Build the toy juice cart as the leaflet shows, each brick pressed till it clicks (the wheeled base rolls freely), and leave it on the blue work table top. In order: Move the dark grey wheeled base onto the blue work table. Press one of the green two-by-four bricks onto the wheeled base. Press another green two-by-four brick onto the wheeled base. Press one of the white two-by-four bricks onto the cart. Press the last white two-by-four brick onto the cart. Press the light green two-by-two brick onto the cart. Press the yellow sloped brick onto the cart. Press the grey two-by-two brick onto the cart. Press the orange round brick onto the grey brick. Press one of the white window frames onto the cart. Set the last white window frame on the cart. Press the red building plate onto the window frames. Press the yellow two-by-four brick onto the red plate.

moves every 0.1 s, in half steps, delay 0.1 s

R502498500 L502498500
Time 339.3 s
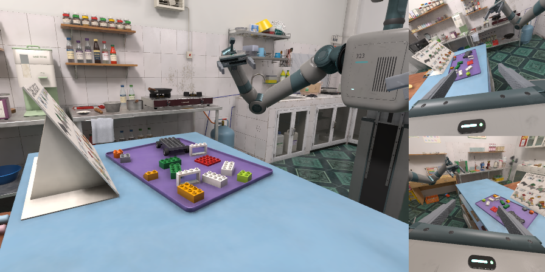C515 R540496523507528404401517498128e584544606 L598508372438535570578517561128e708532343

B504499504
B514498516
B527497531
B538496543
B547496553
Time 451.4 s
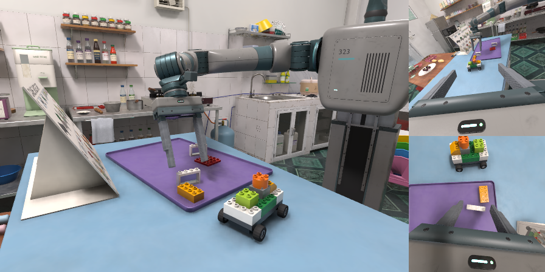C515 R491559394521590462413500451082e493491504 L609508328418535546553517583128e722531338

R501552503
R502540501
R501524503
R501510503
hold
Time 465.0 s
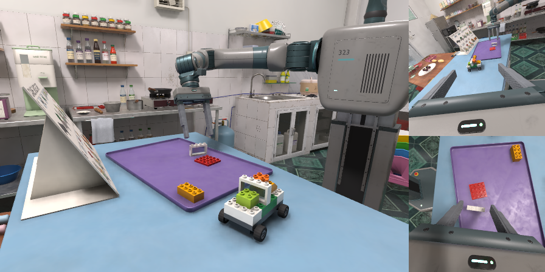C515 R497555453518591462410500457082e506484561 L609508328418535546553517583128e722532337

R499534502
R500548500e493506487
R502554501e493506487
R502552501
R502538501
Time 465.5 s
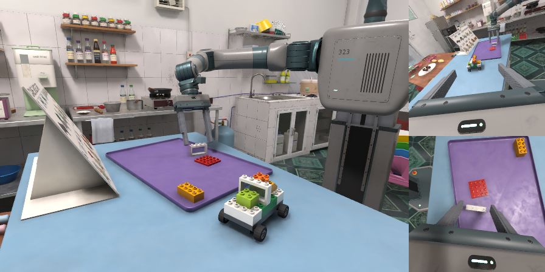C515 R497563453518591462410500457082e505485560 L609507328418535546553517583128e722532338

R502524501
R502510501
hold
hold
R502498501500500500470
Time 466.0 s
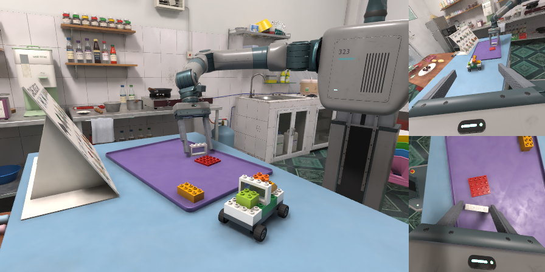C515 R497569454518591462410500457082e505487559 L609508328418535546553517583128e722532338

hold
hold
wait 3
R500492500
R502484497
R504472484500504500500
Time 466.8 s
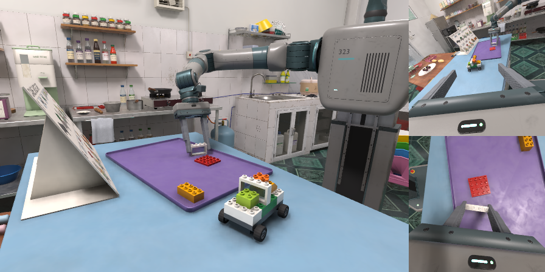C515 R497569453518591462410500457063e505487559 L609508328418535546553517583128e722532338

R508462470500510500500
R512448447500516500500
R514440425500522500500
R517434404500530500500
R521434390500534500500
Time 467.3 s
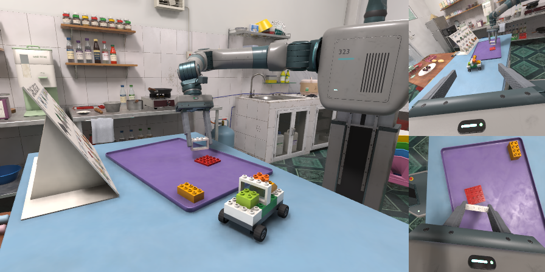C515 R499560445515591461406500465063e503485554 L609507329418535546553517583128e722532338

R523438382500538500500e465472395
R523444378499538502500
R522452375499540502500
R523460373497540501500
R524466371497542501500
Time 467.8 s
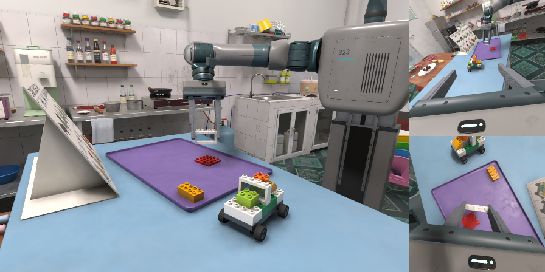C515 R503547419503591459400500492063e495480532 L609508328418535546553517583128e722532337

R525468370497542501500e492474351
R525472370499542502500
R525474370499542502500
R524482371499542502500
R524486371497542501500
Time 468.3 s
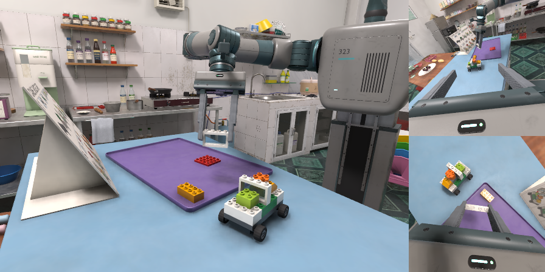C515 R508541390490591460403500524063e494474499 L609508328418535546553517583128e722531338

R523496373497542501500e541492346
R523506373497542501500e550494349
R522514379499540502500e558502356
R521518390499536502500
R516520410499530502500
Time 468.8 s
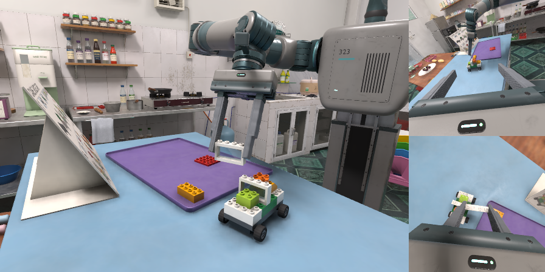C515 R513541361478591465415500553063e503472466 L609508328418535546553517583128e722532338

R512518433497524501500
R506514460497514501500
R502510480497508501500
R501504494
R500500500500502500500
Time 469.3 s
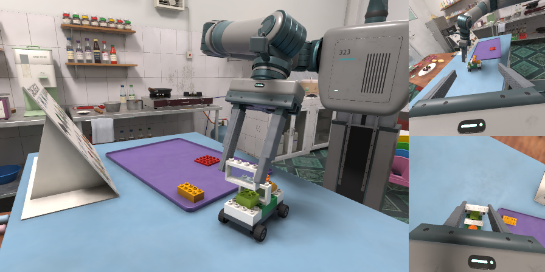C515 R516545346472591468425500567063e512475449 L609508328418535546553517583128e722532337

hold
hold
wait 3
R500498504
R499498506
hold
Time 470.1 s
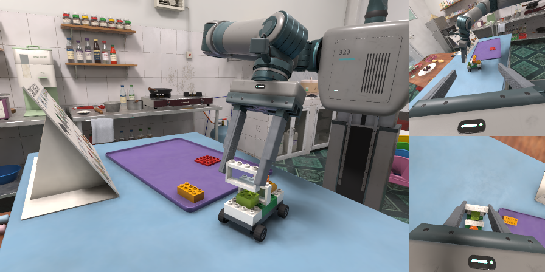C515 R516545346472591469426500567063e512475449 L609508328418535546553517583128e722532337

hold
hold
hold
R501504503
R499510502
R499522502
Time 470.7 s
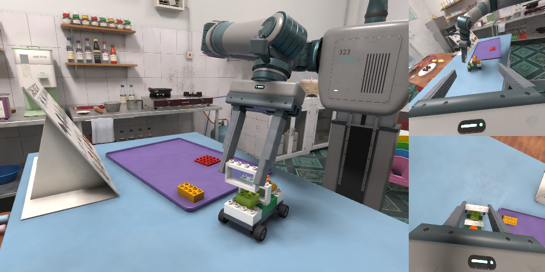C515 R516546346472591469426500567063e512475449 L609508328418535546553517583128e722532337

R499530502
R500536504
R502534505
R503528504
R503518504
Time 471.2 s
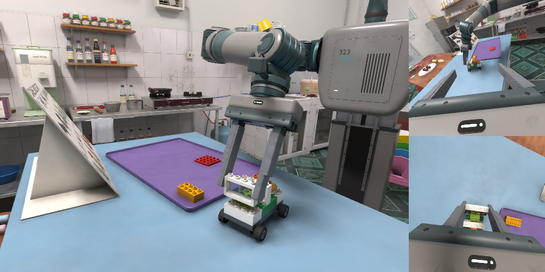C515 R516553346472591469426500567063e512479449 L609508328418535546553517583128e722532337

R501510503
R500504504
hold
hold
hold
R503500504
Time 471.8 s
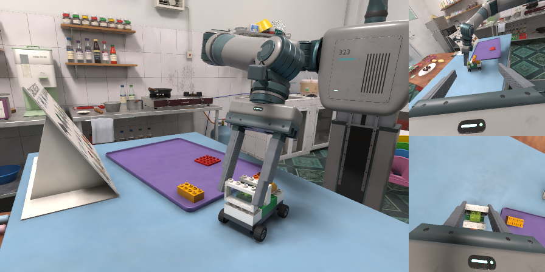C515 R516555346472591469426500567063e512481449 L609508328418535546553517583128e722532337

R502502505
R502504505
R499504506
R501502503
R503500499
R502502501
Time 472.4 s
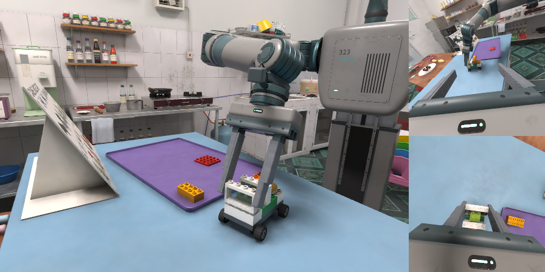C515 R516556347472591469426500567063e512482449 L609508328418535546553517583128e722532337

R501502503
R501504503503500502500
R499506502505500503500
R499506502506500506500
R499506502506500506500
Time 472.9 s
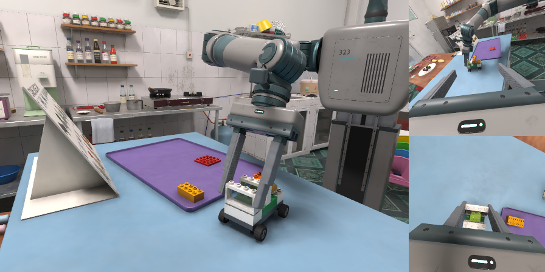C515 R516556346471591470426498567063e513482448 L609508328418535546553517583128e722532337

R501506503506500506500
R501506503503500502500
R500506504499500497500
R500506504495500493500
R500506504491500491500
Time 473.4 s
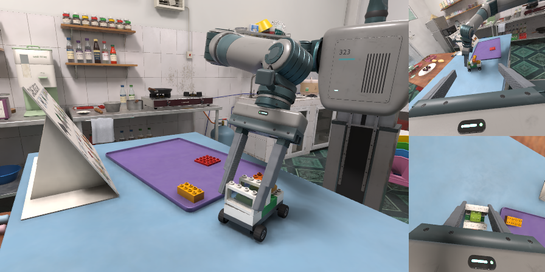C515 R516557346468591472426494567063e514481446 L609508328418535546553517583128e722532337

R498506503491500491500
R500506504493500492500
hold
R500504504500500500500
R501504503503500502500
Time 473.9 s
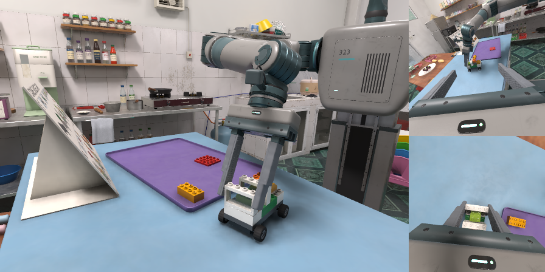C515 R516557346473591468426502567063e512483449 L609508328418535546553517583128e722532337

hold
hold
R501502503
R500500504
hold
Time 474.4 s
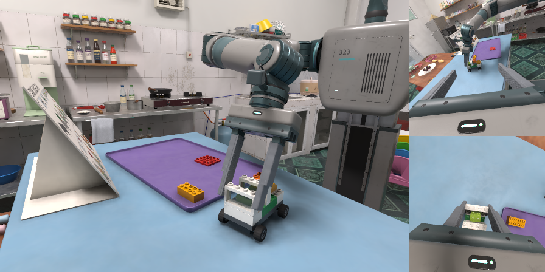C515 R516557346472591469426500567063e512483449 L609508328418535546553517583128e722532337

hold
R500500504499500502514
hold
R501498503
hold
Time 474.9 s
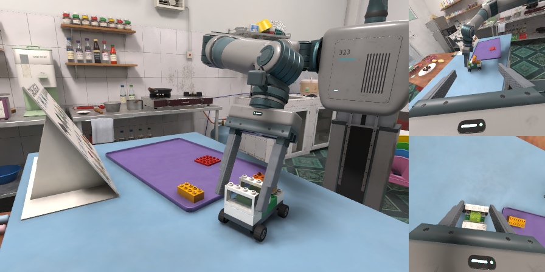C515 R516557347472591469426500567077e512483449 L609508328418535546553517583128e722532337

hold
hold
hold
R500492504
R500486504
R501474503
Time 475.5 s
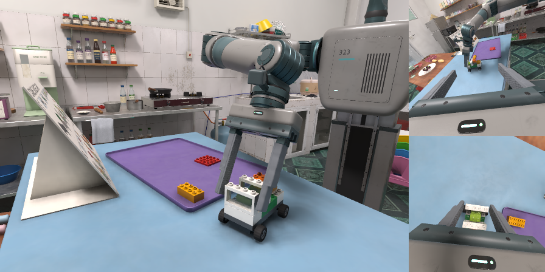C515 R516557346472591469426500567077e512482449 L609508328418535546553517583128e722532337

R501464503
R499452506
R498446515
R497444530501500498500e489464519
R493450549
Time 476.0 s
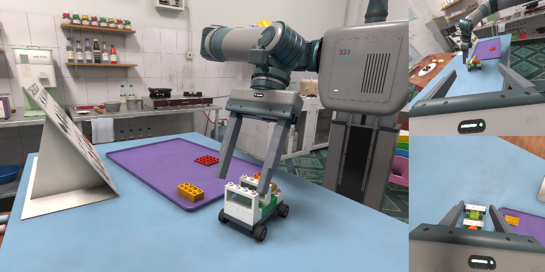C515 R516548348471591469426500567077e511478450 L609508328418535546553517583128e722532337

R490462570
R487478589501502498505
R485494609
R482508625503502499500
R482516634
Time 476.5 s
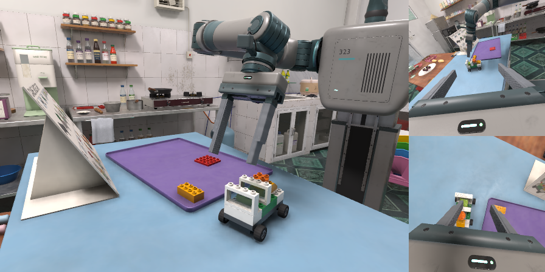C515 R513542365472591469426500568082e504472463 L609508328418535546553517583128e722532338

R482520639504502497500e460504615
R482524639
R482524639
R483528637504502497500
R483530637
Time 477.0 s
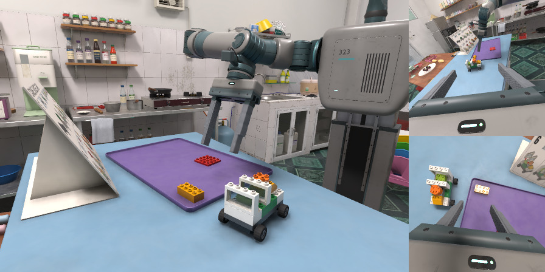C515 R509547395472591470427500568082e495474490 L609508328418535546553517583128e722532338

R483530637e491516626
R482530634502502497500e499516628
R484530626e506514625
R485530616 Le497500496
R488522594503500499500
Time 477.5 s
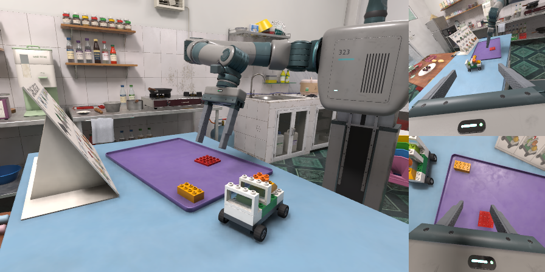C515 R505554424473592472428500569082e493478519 L609508329418535546553517583128e722532338

R492518576
R493514553
R497510535
R496504519
hold
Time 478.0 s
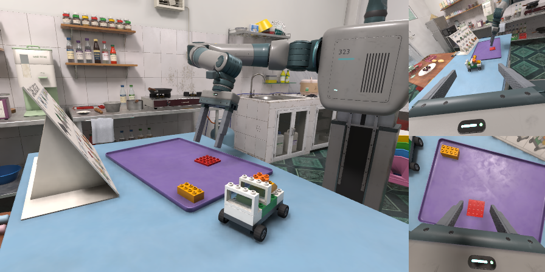C515 R503557437474593473428500569082e496480535 L609508328418535546553517583128e722531337

R501498503
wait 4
R502500501
hold
hold
R502506501
R502516501
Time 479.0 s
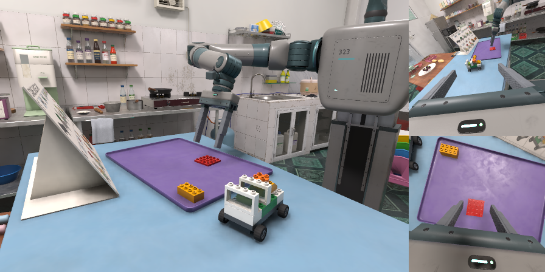C515 R503558437474593473428500569082e496480536 L609508328418535546553517583128e722531337

R502534501
R502548501501502498500
R502556501
R500552500500500500500
R502540501
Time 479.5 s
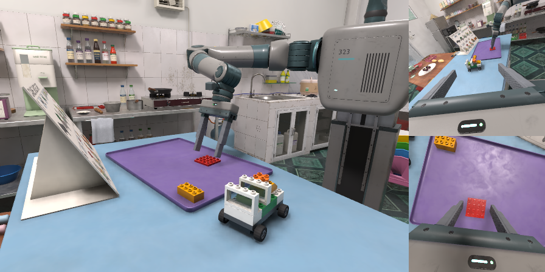C515 R503567437474593474429500570082e496484534 L609508328418535546553517583128e722531337

R502524501
hold
hold
hold
R501500503500500500470
hold
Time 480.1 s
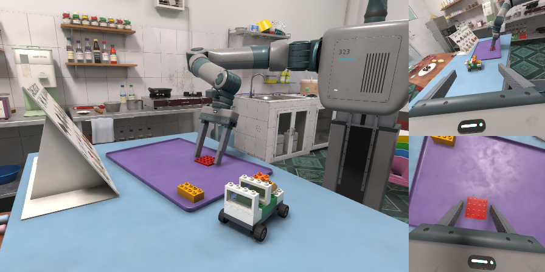C515 R503571437474593473428500569082e496487533 L609508328418535546553517583128e722531337

hold
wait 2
R500498500
hold
hold
R502494501
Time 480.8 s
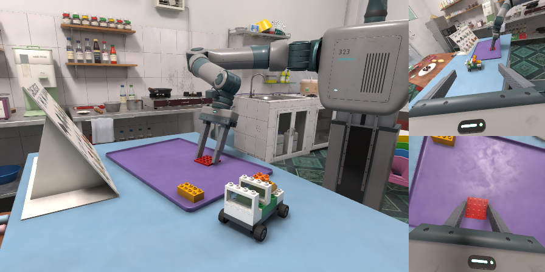C515 R503571437474593473428500569062e496487533 L609508328418535546553517583128e722531337

R501486498
R504476489
R508466474
R509456455e489474446
R513448436
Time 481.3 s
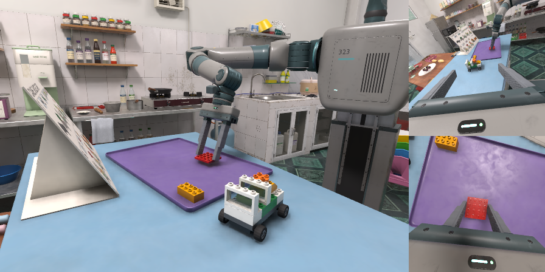C515 R504567434474593473428500569062e495486532 L609508329418535546553517583128e722531337

R517442416
R523442398500498500500
R525444386
R526448377e502468370
R527454375
